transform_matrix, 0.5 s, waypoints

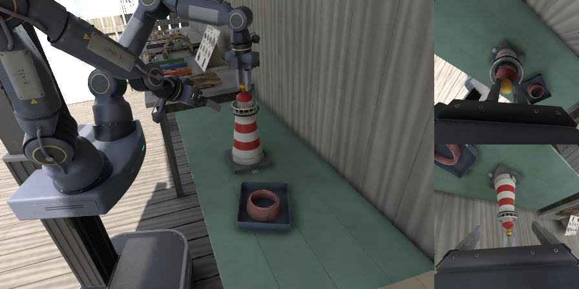R 425 6 334, 53 58 -61, -74 67 0, 110. L 565 161 322, 0 1 -100, 72 -69 0, 25. Base. Camera 504 -783 661, -5 85 -52, 99 0 -10
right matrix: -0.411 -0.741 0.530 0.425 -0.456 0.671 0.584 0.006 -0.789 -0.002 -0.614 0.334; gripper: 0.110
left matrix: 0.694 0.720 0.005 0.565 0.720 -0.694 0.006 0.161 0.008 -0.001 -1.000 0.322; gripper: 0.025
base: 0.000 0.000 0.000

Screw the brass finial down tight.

right matrix: -0.411 -0.741 0.531 0.425 -0.456 0.671 0.584 0.007 -0.789 -0.002 -0.614 0.334
left matrix: 0.962 -0.274 0.008 0.566 -0.274 -0.962 0.001 0.160 0.007 -0.003 -1.000 0.323; gripper: 0.000
